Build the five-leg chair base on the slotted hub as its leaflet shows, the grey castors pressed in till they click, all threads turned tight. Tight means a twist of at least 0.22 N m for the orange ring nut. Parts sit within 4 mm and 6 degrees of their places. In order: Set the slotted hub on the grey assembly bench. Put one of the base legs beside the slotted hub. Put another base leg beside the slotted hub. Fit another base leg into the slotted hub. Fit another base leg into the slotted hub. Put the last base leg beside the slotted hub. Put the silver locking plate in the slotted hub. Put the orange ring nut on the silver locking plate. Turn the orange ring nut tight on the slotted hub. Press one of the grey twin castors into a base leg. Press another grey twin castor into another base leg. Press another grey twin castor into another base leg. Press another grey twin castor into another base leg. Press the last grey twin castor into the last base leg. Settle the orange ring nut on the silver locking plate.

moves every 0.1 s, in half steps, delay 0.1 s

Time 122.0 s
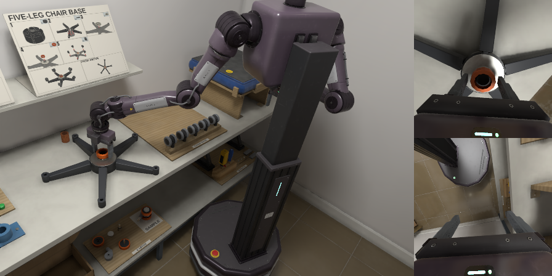C536 R617700611500600500434500575110e652636531 L410724513500600501596500472068e496643523

L502498499498396501500
L504498499500404500500
L503496498500416500500
L502498499500442500500
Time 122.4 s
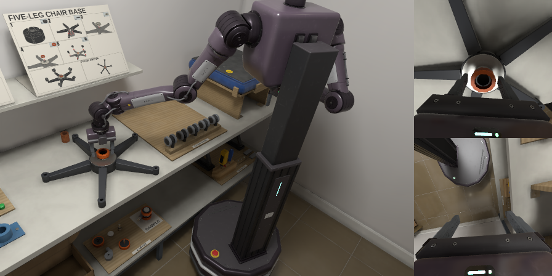C536 R617700611500600500434500575110e652636531 L410724513500600501587500548068e492641529

L502498499498464501460
L503498498498482501460
L503496500500496500460
hold
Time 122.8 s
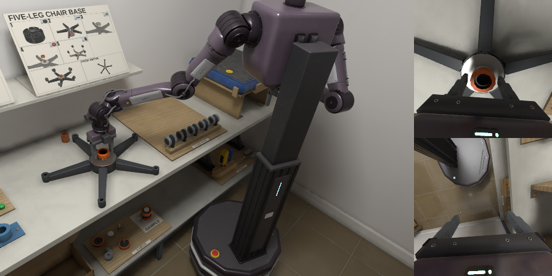C536 R617700611500600500434500575110e652636531 L411725513499600500567500574068e490639532

L502498499500502500460
L502498499500502500490
L502498499500500500490
L502498499500500500490
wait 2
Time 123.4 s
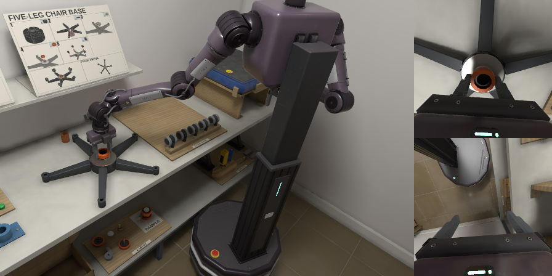C536 R617700611500600500434500575110e652636531 L410724513500600500568500573054e490639532

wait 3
L502500499500516500500
L502504499500538500500
L502504499500566500500
L502504499500590500500
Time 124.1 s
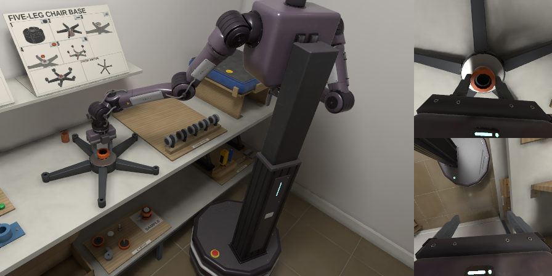C536 R617700611500600500434500575110e652636531 L410724513499600500581500558054e491640531

L503504498500604500500
L503504498500608500500
L504504499500608500500
L504504499500610500500e513506465
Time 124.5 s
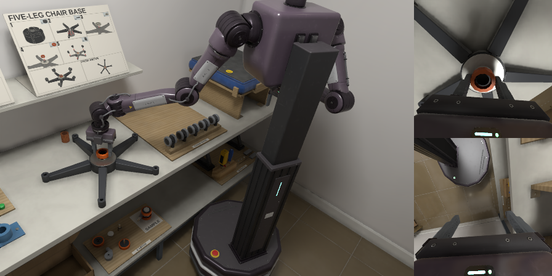C536 R617700611500600500434500575110e652636531 L410724513500600501599500484054e495643525

L504504499500610500500
L504504499498610501500
L504504499498610501500
L504504499500610500500
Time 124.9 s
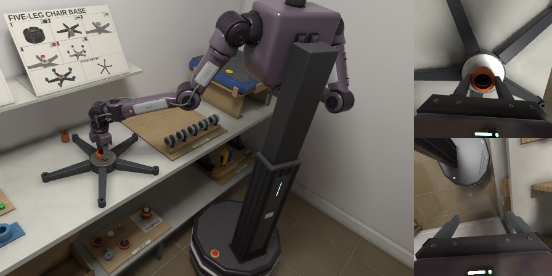C536 R617700611500600500434500575110e652636531 L410725514500600500555500416054e497643519

L503504498500608500500
L503504498500610500500
L503504498498610501500
L504504499498610501500
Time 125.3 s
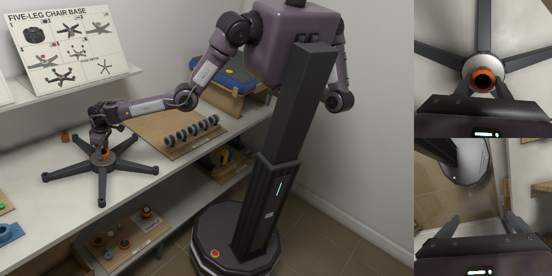C536 R617700611500600500434500575110e652636531 L410725514500600500475500403054e494642512

L504504499500608500500
L504504499500610500500
L503504498498610501500
L503504498498610501500
